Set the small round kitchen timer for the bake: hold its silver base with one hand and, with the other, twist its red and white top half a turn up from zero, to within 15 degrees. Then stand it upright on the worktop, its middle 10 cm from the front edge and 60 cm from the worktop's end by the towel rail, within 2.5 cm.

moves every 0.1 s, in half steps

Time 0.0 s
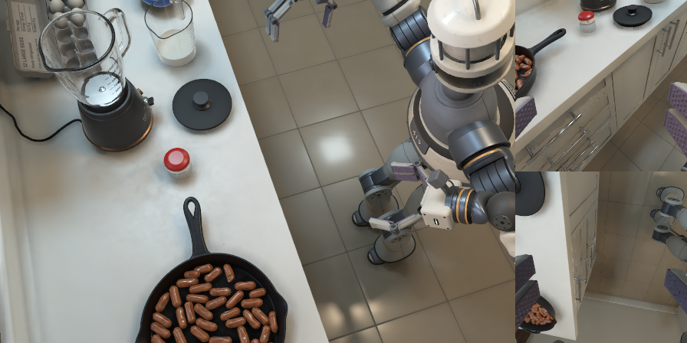C566 R517724435494596472592516535120e545711497 L555737342421552534546512588120e639746282

R500500500500500500462
R491502493501492504500
R474504482505482509500
R451508464509466518500
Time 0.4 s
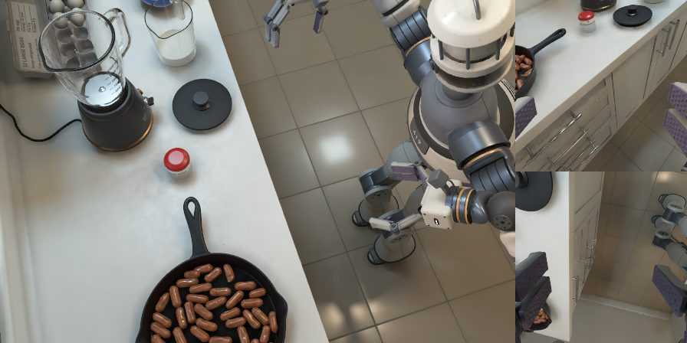C566 R514724433493596473589518541103e544711495 L555737342421552534546512588120e639746282

R430514445512448528500
R417518435513438534500
R409520432515436537500e464504434
R409522434515436537500e465510436
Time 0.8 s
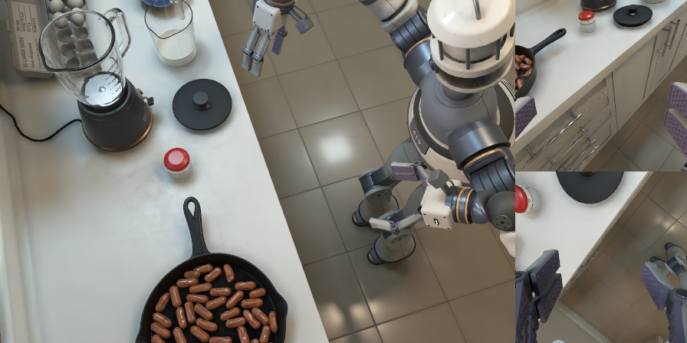C566 R495728418481596477553529579082e537710482 L555737342421552534546513588120e639746283

R411526434514434539500e467514440
R415528434514434539500
R417530437514434539500
R418534439514434539500
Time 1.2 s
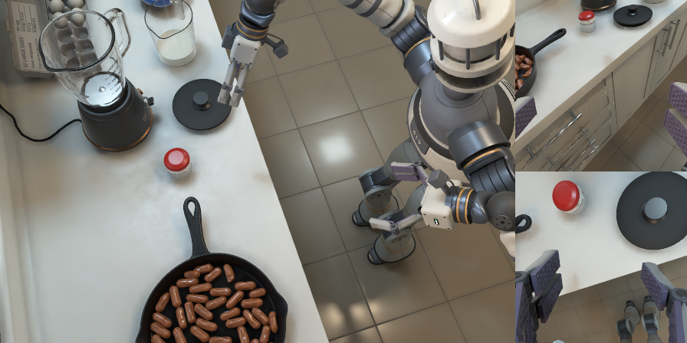C566 R477734405468592475501526596082e531713469 L555737342421552534546512588120e639746283

R420538439512434538500
R426540442512434538500e475536468
R431544447514434539500e476542474
R437552450513440534500
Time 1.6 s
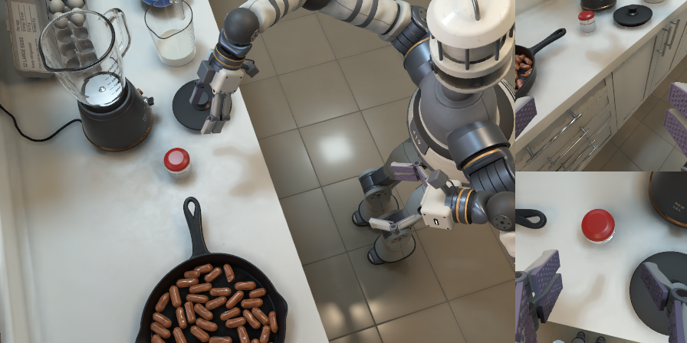C566 R462744393459585467450510586082e526720461 L555737342422552534546512588120e639746282

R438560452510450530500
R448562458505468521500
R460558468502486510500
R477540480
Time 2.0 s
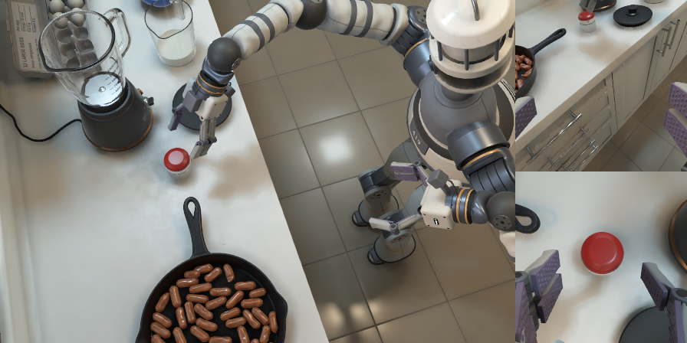C566 R452756385457582462433500574082e522728453 L555737342421552534546512588120e639746282

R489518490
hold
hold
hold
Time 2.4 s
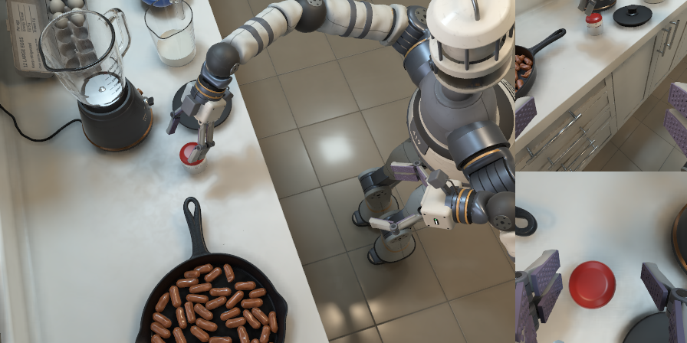C566 R451758384457582462433499575082e522729452 L555737342421552534546512588120e639746282

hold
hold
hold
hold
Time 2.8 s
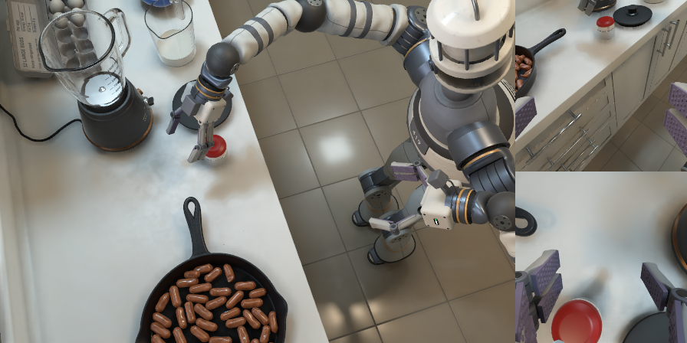C566 R451758384457582462434500575082e522729452 L555737342421552534546512588120e639746282

hold
R507490507500496500500
R516480515500488500500
R531482525500476498500
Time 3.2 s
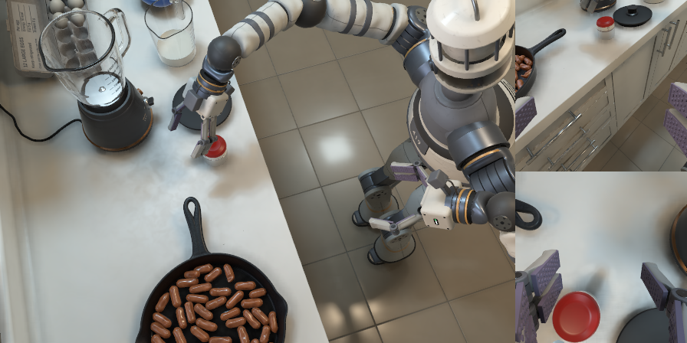C566 R454755386459582459429499570082e522728455 L555737342421552534546512588120e639746282

R540492530500466498500e497510558
R533508525500468498500e496520550
R520520513500476498500
R510518503500486498500
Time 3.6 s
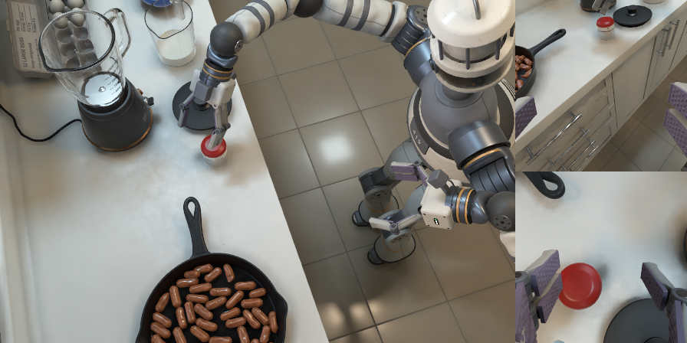C566 R460757391469582452416500555082e521731465 L555737342421552534546512588120e639746282

hold
hold
hold
R507490507500498500500
R516482515500494500500
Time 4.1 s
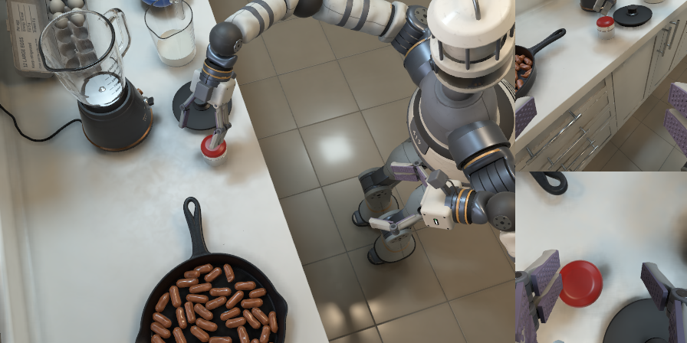C566 R460757391470582452415500553082e521731466 L555737342422552534546512588120e639746283

R535482524500490500500
R548494528500488500500
R544508519498488500500
R529520506498490500500
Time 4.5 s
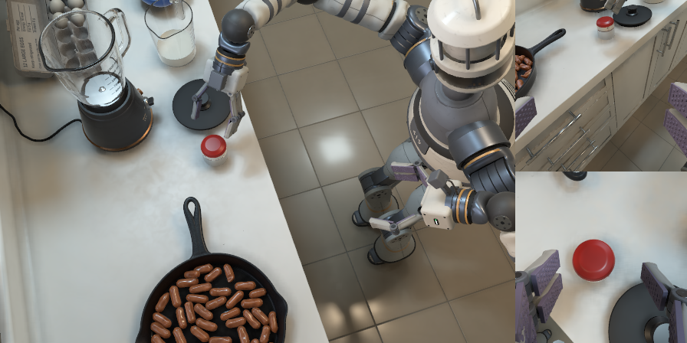C566 R468754396472582449412500548082e523731476 L555737342422552534546512588120e639746282

R514518500
hold
hold
hold
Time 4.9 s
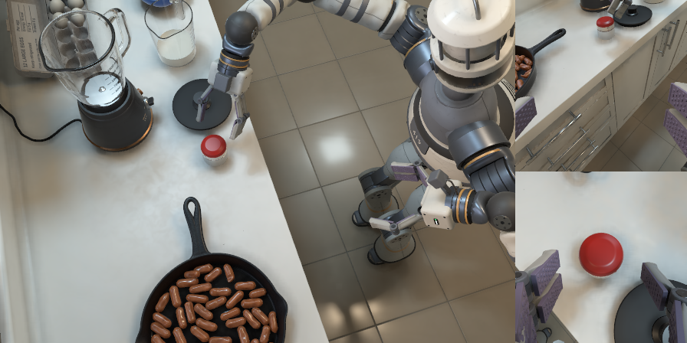C566 R470757396474581448411500545082e523732478 L555737342421552534546512588120e639746282

R495514491500498500494
R491528482e490516484
R486542474e487522478
R484546469e487524476
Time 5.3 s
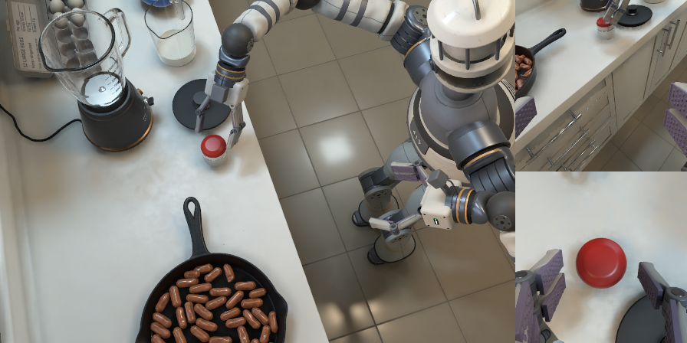C566 R468764392475582448410500544076e522735475 L555737342422552534546512588120e639746282

R488540474500502500500
R491528482
R495514491
hold
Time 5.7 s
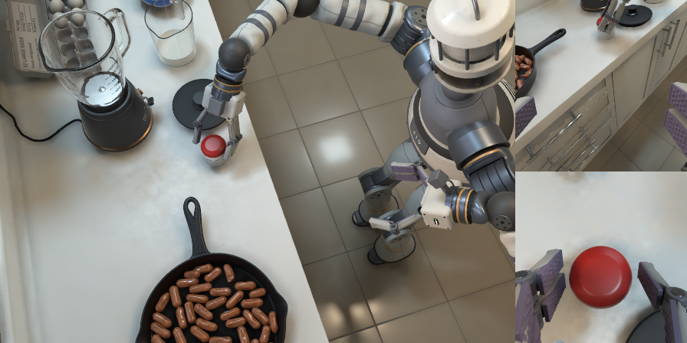C566 R467769388474582448410500545076e520738471 L555737342421552534546512588120e639746282

hold
hold
R500500500500500500460
R500500500500500500460
R500500500500500500460
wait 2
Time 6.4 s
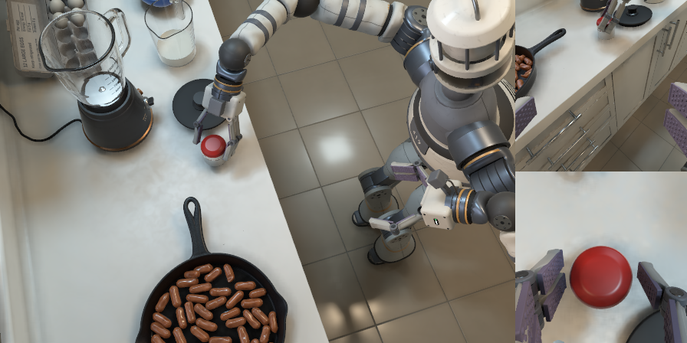C566 R467769388474582448411500545069e520738471 L555737342421552534546512588120e639746282

R500500500500500500460
R500500500500500500490
R500500500500500500490
R500500500500500500490
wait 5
R502482498 L488504502507496491460
R507462495500496502500 L473506506519490481500
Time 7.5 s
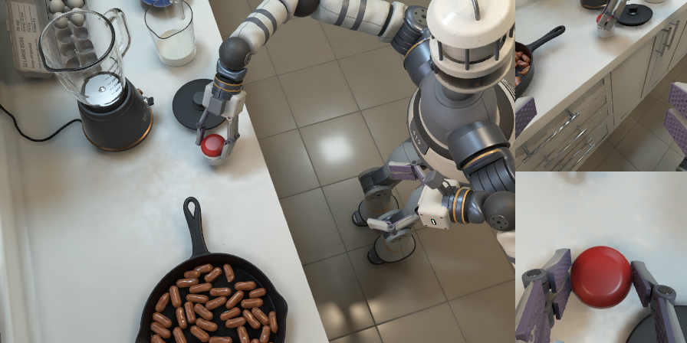C566 R467768388474582448410500545061e520737471 L554737342422553534546509589120e638745282

R513450494501478508500 L454510511533484467500
R517448493502460516500 L441516515543480456500
R519454493501452520500 L433518518546478452500e421464502
R519460493501448522500 L431518518548476451500e420472506
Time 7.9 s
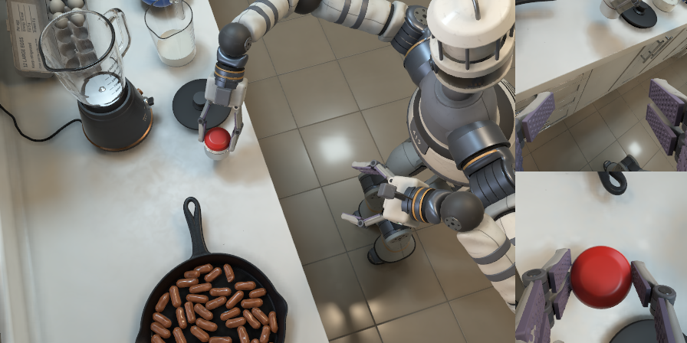C566 R471756387481579442402488516061e521734470 L541740346438565543527466590082e624736282

R521466493501446522500 L431516518548476451500
R521470493501446520500 L429516517548474451500
R523472493501446522500e496500483 L431516518548474451500
R523476493501446522500e497504481 L431516518550476451500
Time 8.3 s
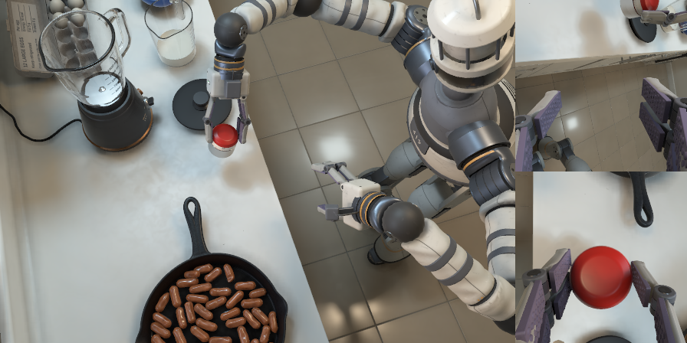C566 R476750385493578437407472476061e521733468 L526744350455568558492432573080e608732285

R523480493501446522500 L429514517550476451500
R521486493503448521500 L429516517548474451500
R523486493503446523500 L429514517548474451500
R523490493501446522500 L431514518550474453500
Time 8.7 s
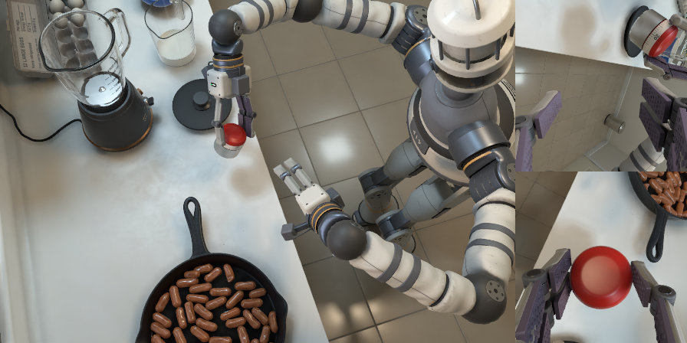C566 R481747384505578438429459442061e521732463 L510747353467559574453422541080e593733290

R523492493501446522500 L429514517550474451500
R521496493501446522500 L429514517550476451500e435544529
R522498491501446522500 L429512517548476451500e434560532
R522500489501450520500 L431514516546476452500e440564535
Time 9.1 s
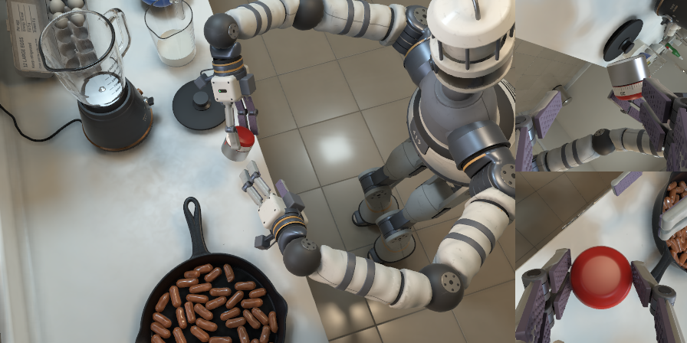C566 R485746382517580443465450420061e521731456 L495750357472541587422438504080e578741297

R520498491502460516500 L446510512538480463500e457552528
R513500496502474512500 L464508509526486476500e475538518
R506500499501488506500 L481502503514492488500
hold
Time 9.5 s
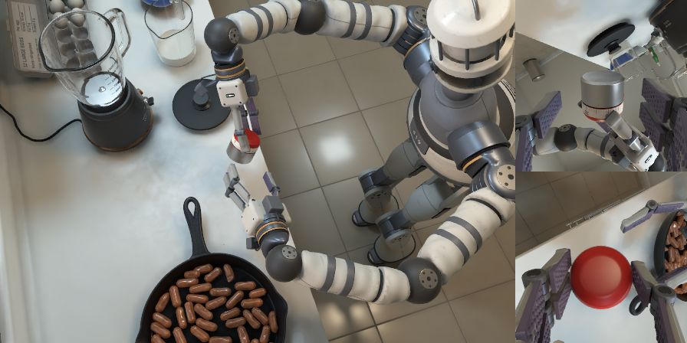C566 R488746381520582447483450415061e522730451 L488751359471531590413453488080e571749302

hold
hold
L496504512
L492508527e490516511
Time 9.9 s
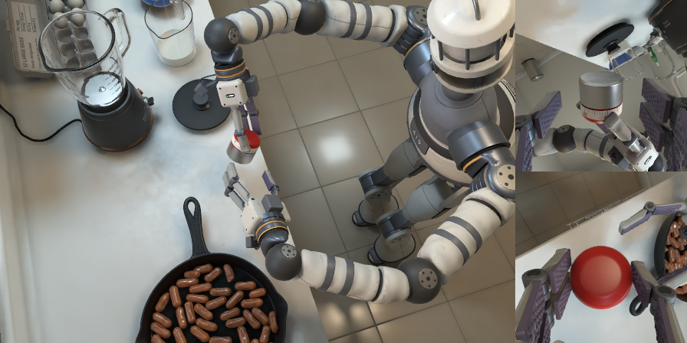C566 R488746381520582447482450415061e522730451 L488752361470531590413452488080e571749302

L485514548e483520520
L481520560
L481520558
L485516548500498500490
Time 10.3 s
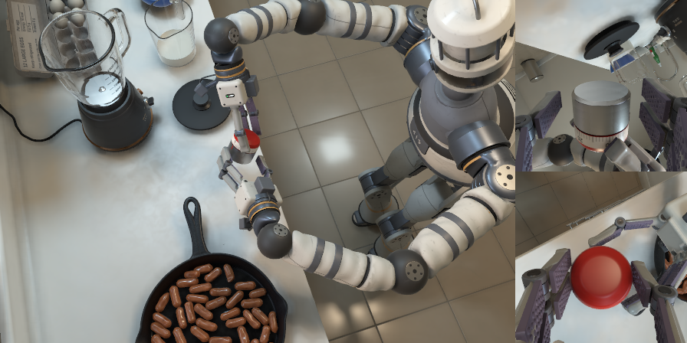C566 R488746381520582447482450415061e522730451 L484755372471531590413452488080e566752307

L488512537
L492508525
L496504512
hold
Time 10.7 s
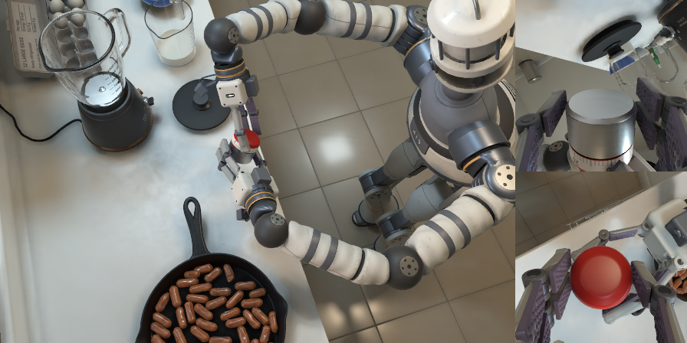C566 R488746381520582447482450415061e522730451 L483757377470531590413452487070e564753310

L500500500
L500500500500500500460
L500500500500500500460
L500500500500500500460
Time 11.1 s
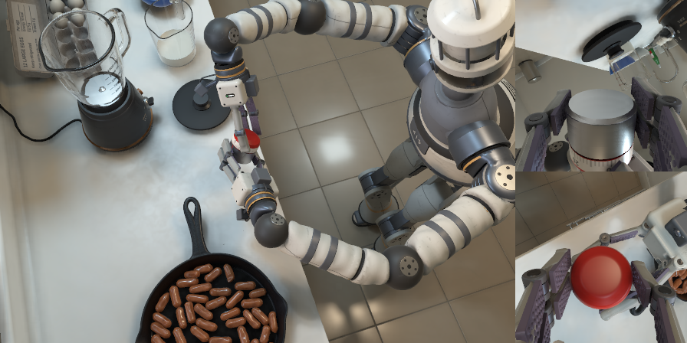C566 R488746381520582447482450415061e522730451 L483757377470531590413452487060e564753310

L500500500500500500490
L500500500500500500490
L500500500500500500490
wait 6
R500498500496504497500
R500498500493512493500
R500500500488524488500
R500500500480536483500e486538565
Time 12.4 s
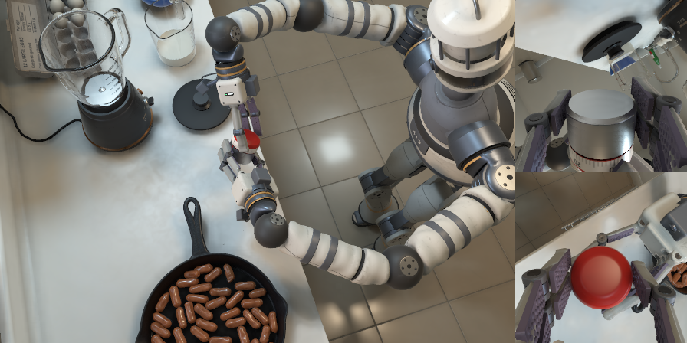C566 R488746381519580443475448418061e521732456 L483757377470531590413452488060e564753310

R500498502477544476500
R500498502474550474500
R502498500474552474500
R502500500474554472500
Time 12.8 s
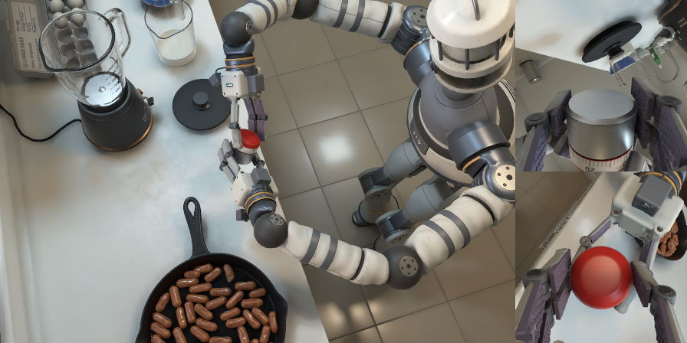C566 R488746381508566425441443443061e520740473 L482757377470531590413452488060e564753310

R500500500474554472500e514530567
R500500500474552472500
R500500502474554472500
R500502502474552472500
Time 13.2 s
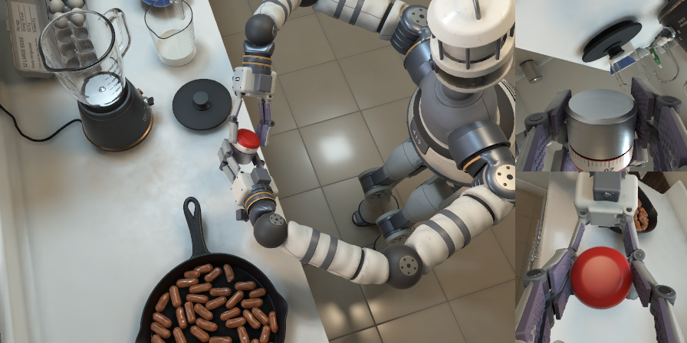C566 R488746381484549414413452489061e524744487 L483757377470531590413452488060e564753310

R500500500474552472500e517496535
R500500500474552472500
R500500500474554472500
R500502500476552470500e495504493
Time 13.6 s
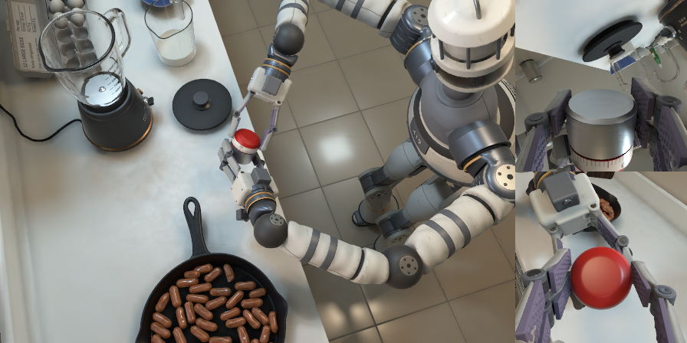C566 R488746381458537417410472533061e527742492 L483757377471531590413452488060e564753310

R500502498476550470500
R500502498474552472500
R500498498472552471500
R500500498472552471500
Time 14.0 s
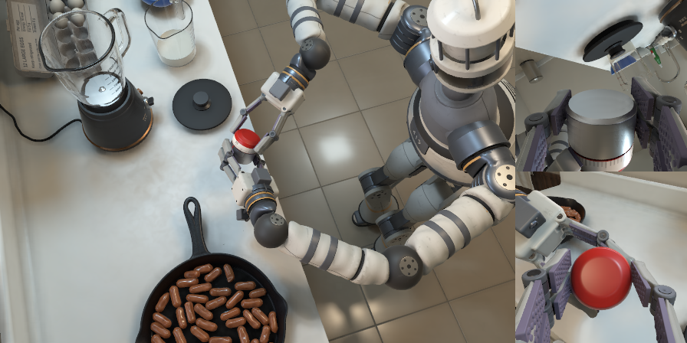C566 R488746381437534430425495565061e523743486 L483757377471531590413452488060e564753310

R498500498474552472500
R498500498474554470500e479496424
R500500498472554471500
R500502498472552471500
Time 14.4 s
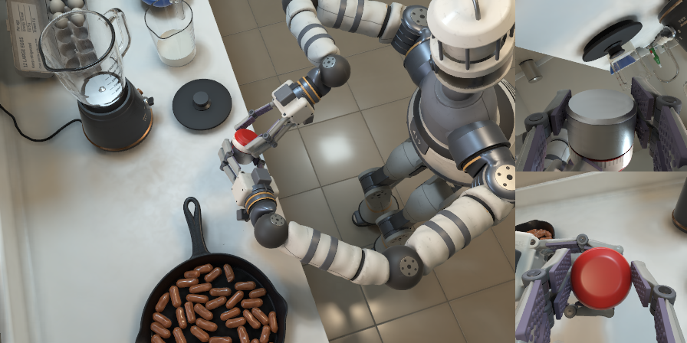C566 R488746381420537452458523588061e519742470 L483757377470531590413452488060e564753310

R498502498474552472500e499472427
R500502498474552472500e508452434
R500500498476548474500e514444446
R500502498479542479500e515452456
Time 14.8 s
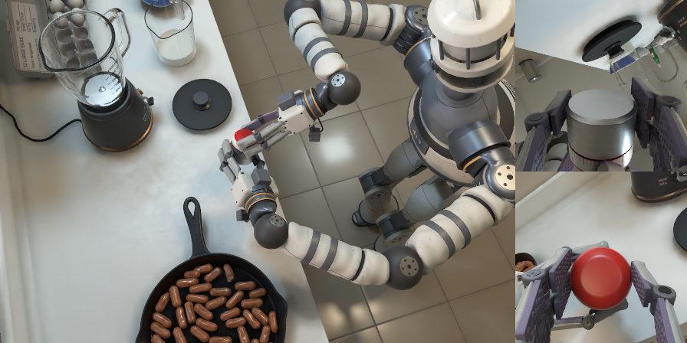C566 R488746381415548479505546588061e520733456 L483757377470531590413452487060e564753310

R500500498486528486500e513466470
R500500498491518491500
hold
R500504498498502498500
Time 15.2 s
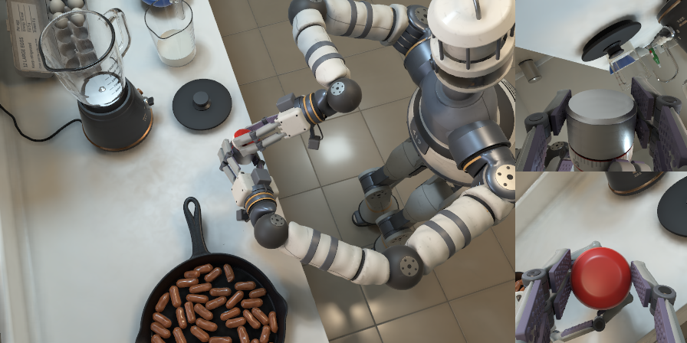C566 R488746381416553489522552583061e522729452 L483757377470531590413452488060e564753310

R500502498
hold
L502498502500500500524
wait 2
L499500504
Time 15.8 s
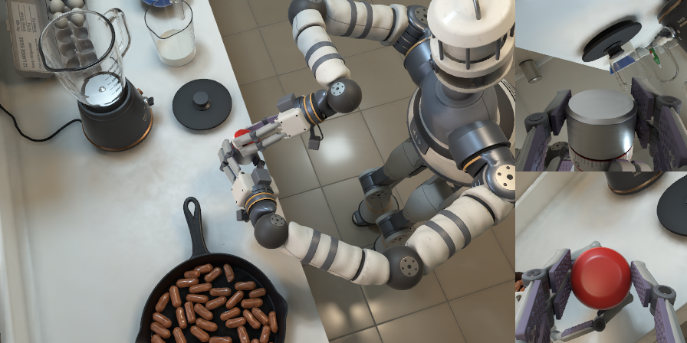C566 R488746381416553489522552583061e522729452 L483757377470531590413452488063e564753310

hold
hold
L501500496
L504496484
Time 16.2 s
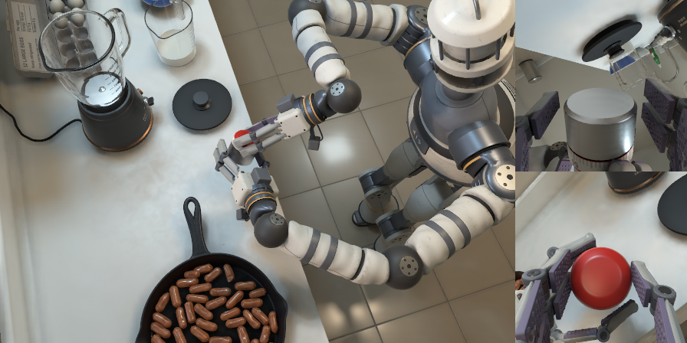C566 R488746380416553489522552583061e522729452 L483757377470531590413452488084e564753310

Re501494504 L511490469
R494498501505494497500e506480511 L518480446
R483498504513486492500e507478523 L525476429
R474496500522474487500e505484521 L526470421
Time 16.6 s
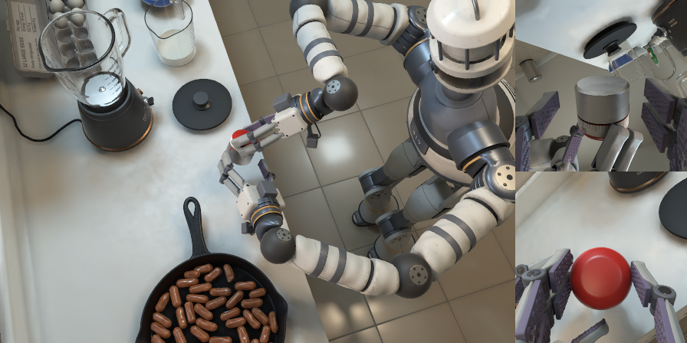C566 R486746381418556487519547586061e523726454 L486753366470531590413452487084e569751304

R466506495531466484500 L526476423
R465510489535464483500 L520480438
R468518483535462483500 L514488460
R471532475535462483500 L507494481
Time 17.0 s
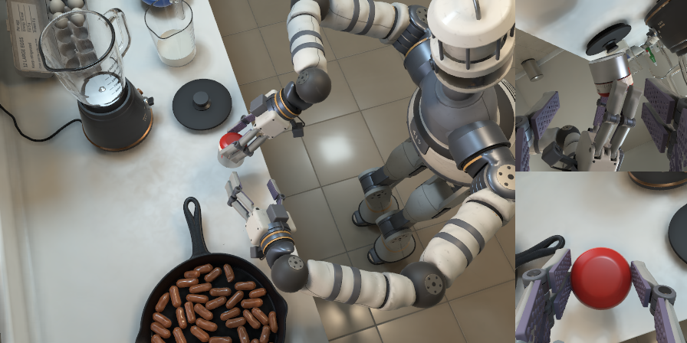C566 R479748378431570483500523597061e523725453 L491749353470531590413452487084e573750300

R474546474535462485500
R482560475530468486500
R489568480524474489500e492532471 L500500500
R494562489513486494500
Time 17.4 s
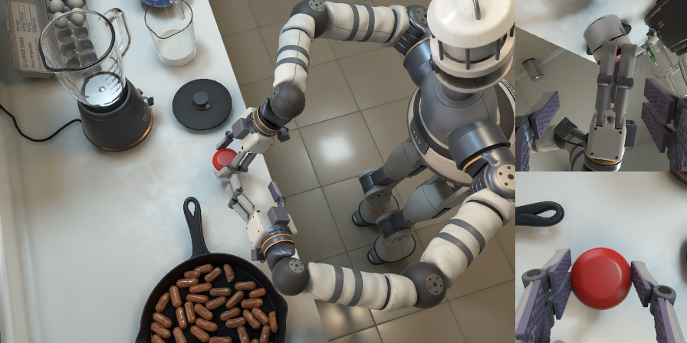C566 R475761373443581486477501597061e523729446 L491748352470531590413452488084e573749300

R497548495
R500530500
R502522500
R502512500
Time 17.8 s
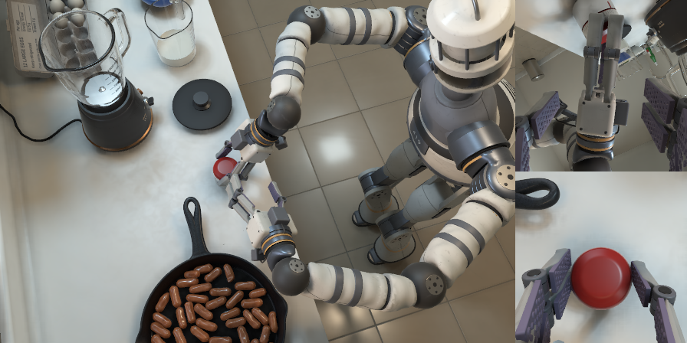C566 R474768373444581486476500597061e521733446 L491748352470531590413452488084e573750300

hold
hold
R500508500502500498521
hold
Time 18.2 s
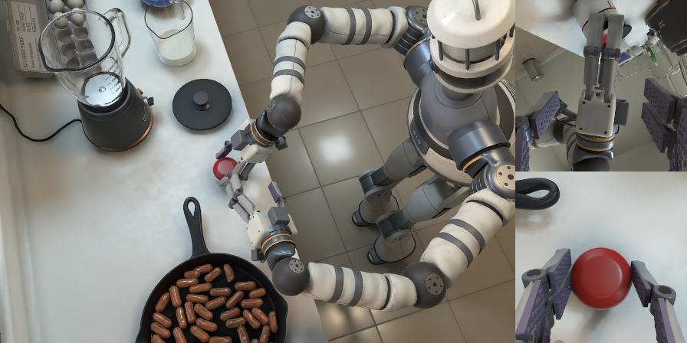C566 R474768373444581486476500597061e521733446 L491748352470531590413452488084e573750300

hold
hold
R500500500500500500500
hold
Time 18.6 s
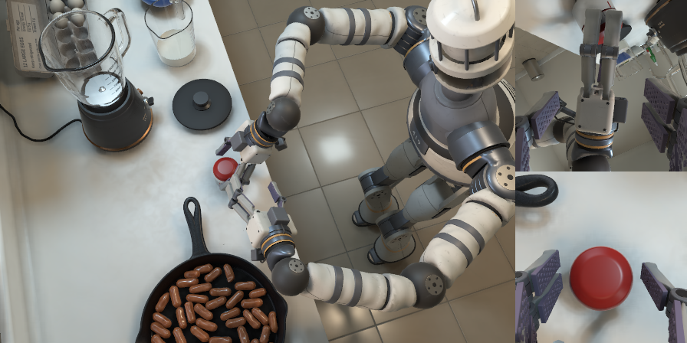C566 R474769373444582486476500597082e521733446 L491748352470531590413452488084e573750300

R506492501
R512480502
R519464505
R529448506e508476503
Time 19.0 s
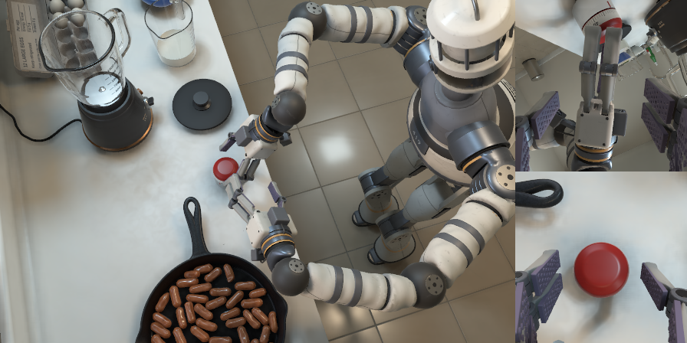C566 R478764374444582486476500597082e522730447 L491748352470531590413452488084e573750300

R535438509e510472503
R539432510e513466508
R535440509e512468504
R525458506
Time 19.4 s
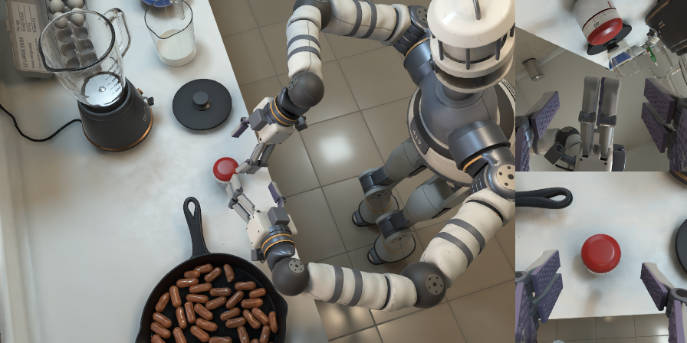C566 R485750376444581486476500597082e524724448 L491748352470531590413452488084e573750300

R514474502
R504490501
hold
hold
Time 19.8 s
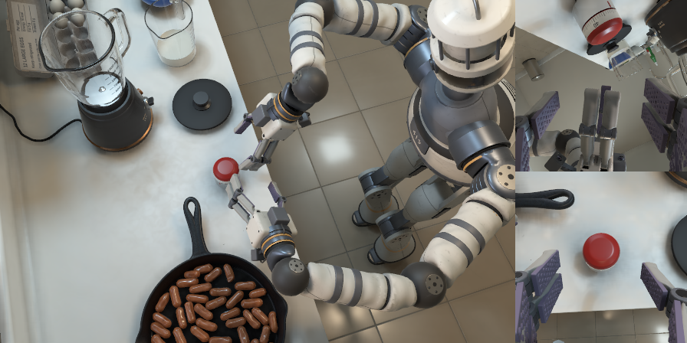C566 R486748376444582486476500597082e525722448 L491748352470531590413452488084e573749300

hold
hold
hold
hold
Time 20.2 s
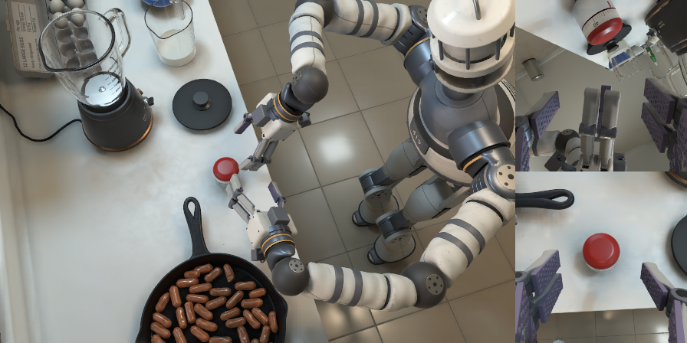C566 R486748376444582486476500597082e525722448 L491748352470531590413452488084e573749300

hold
hold
hold
hold
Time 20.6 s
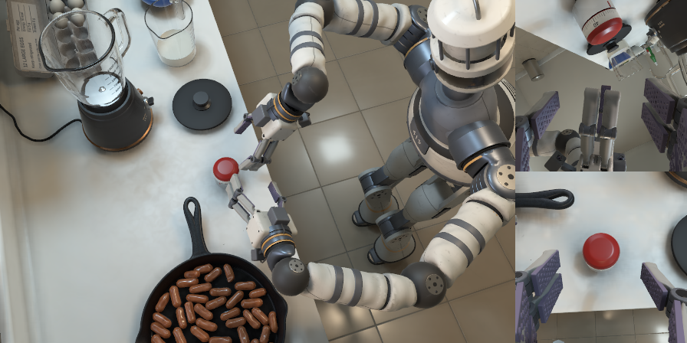C566 R486748376444582486476500597082e525722448 L491748352470531590413452488084e573749300

done
